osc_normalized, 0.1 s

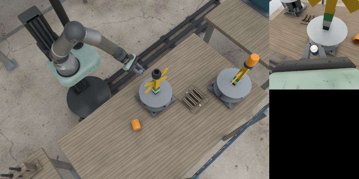R 411 340 873, 71 31 -63, 40 -92 0, 25. Base. Camera 958 -67 2178, -34 21 -92, 64 76 -7

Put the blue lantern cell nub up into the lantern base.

[0.038, -0.003, 0.138, 0.004, 0.004, -0.057, 1.00, 0.000, 0.000, 0.000]
